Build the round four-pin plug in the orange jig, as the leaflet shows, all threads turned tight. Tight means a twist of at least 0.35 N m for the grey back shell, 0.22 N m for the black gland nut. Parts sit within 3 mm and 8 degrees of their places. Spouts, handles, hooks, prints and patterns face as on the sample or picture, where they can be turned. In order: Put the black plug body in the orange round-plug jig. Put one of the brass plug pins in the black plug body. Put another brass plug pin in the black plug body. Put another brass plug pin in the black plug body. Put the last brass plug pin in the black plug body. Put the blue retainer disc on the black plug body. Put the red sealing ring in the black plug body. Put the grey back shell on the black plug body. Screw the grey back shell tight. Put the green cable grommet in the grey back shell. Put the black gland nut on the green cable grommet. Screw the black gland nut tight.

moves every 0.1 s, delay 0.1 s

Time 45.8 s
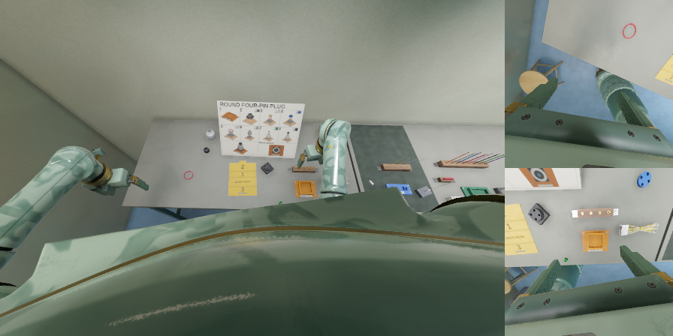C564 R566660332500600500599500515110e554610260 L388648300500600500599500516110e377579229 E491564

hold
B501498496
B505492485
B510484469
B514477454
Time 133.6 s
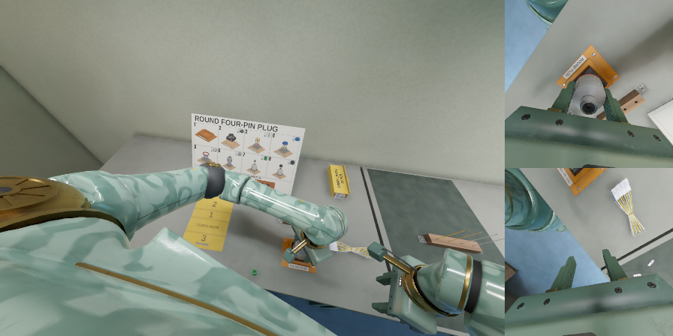C550 R576625256500600500556500583050e602598194 L540644285500600500473500596051e473588314 E528550

L500500500500515500500
L500500500500514500500
L500500500500513500500
L500500500500513500500
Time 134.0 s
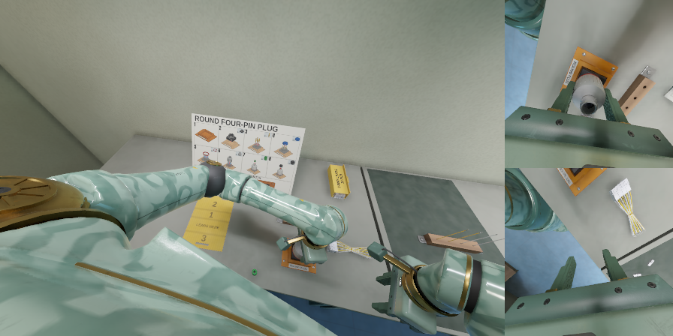C550 R576625256500600500556500583050e602598194 L540644285500600500501500600051e473587314 E528550

L500500500500513500500
L500500500500514500500e499502499
L500500500500514500500
L500500500500513500500
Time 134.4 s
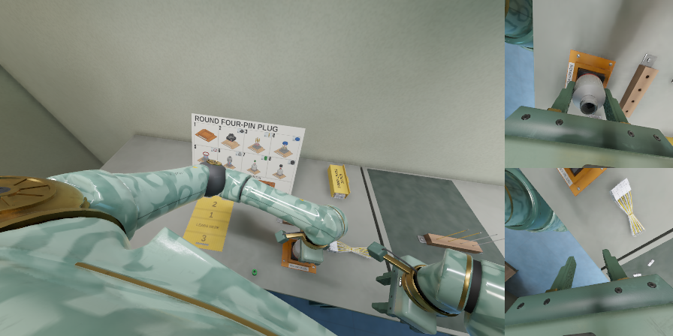C550 R576625256500600500556500583050e602598194 L540644285500600500520500598051e473587314 E528550

L500500500500513500500
L500500500500513500500
L500500500500514500500
L500500500500514500500
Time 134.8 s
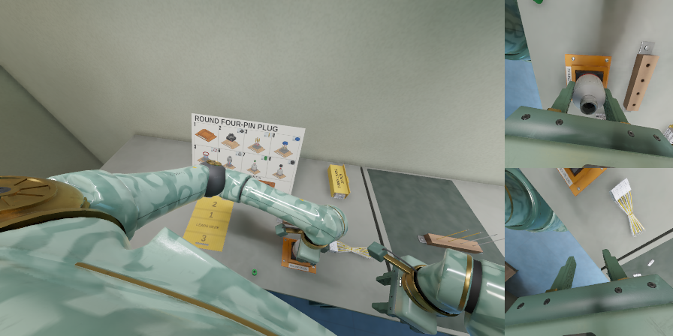C550 R576625256500600500556500583050e602598194 L540644285500600500539500592051e473587314 E528550

L500500500500513500500
L500500500500513500500
L500500500500513500500
L500500500500514500500
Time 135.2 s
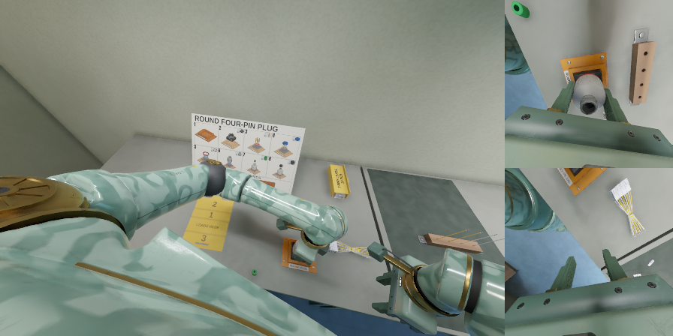C550 R576625256500600500556500583050e602598194 L540644285500600500557500582051e473587314 E528550

L500500500500514500500
L500500500500513500500
L500500500500513500500
L500500500500513500500e499502498
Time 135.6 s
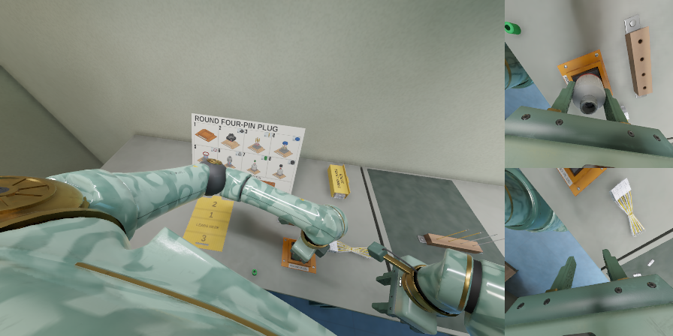C550 R576625256500600500556500583050e602598194 L540644285500600500574500568051e473586315 E528550

L500499499500513500500e502496502
L500499499500512500500e514467520
Le516462522
L499499500
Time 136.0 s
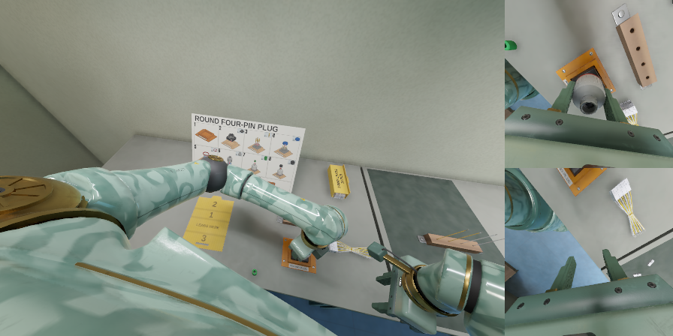C550 R576625256500600500556500583050e602598194 L540644285500600500584500554051e476581318 E528550

L499499500
hold
hold
L500500500500483500512
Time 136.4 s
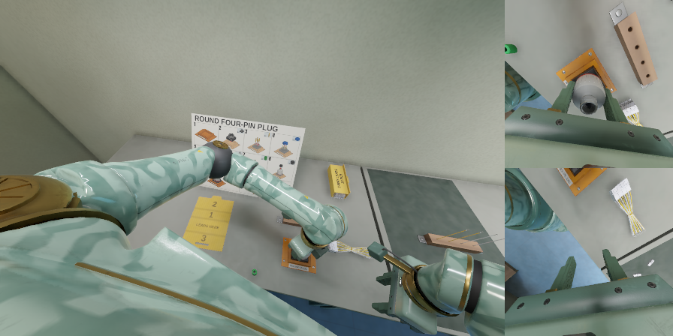C550 R576624256500600500556500583050e602598195 L540644285500600500585500553051e477576320 E528550

L500500500501466500500
L499499500501456500500
L499499499500451500500
L500500500500448500500
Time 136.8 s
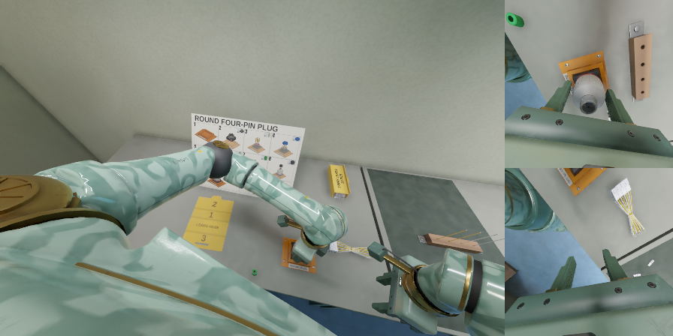C550 R576625256500600500556500583050e602598194 L539644285500600501557500582063e478576320 E528550

L500500500500448500500
L500499500500449500500
L500499500500452500500
L500500500500469500500
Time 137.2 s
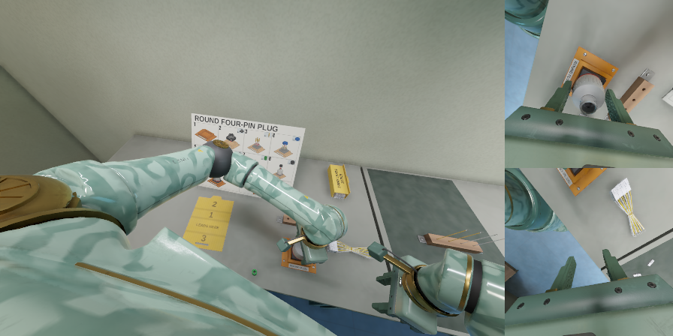C550 R576625256500600500556500583050e602598194 L539644285500600500485500599063e477576321 E528550

hold
hold
L500499499500500500500
hold
hold
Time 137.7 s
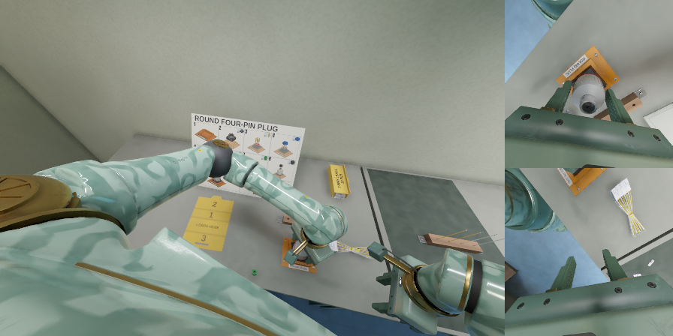C550 R576625256500600500556500583050e602598194 L540644285500600500458500591063e478576321 E528550

L499500500500506500460
L499500500500511500460
L500500500500513500460
L500500499500514500490
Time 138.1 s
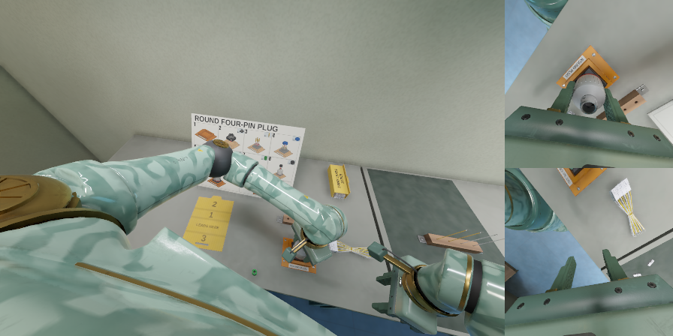C550 R576625256500600500556500583050e602598194 L539644285500600500468500595051e477576321 E528550

L500500500500514500490
L500500500500514500490
L500500500500513500500
L500500500500513500500
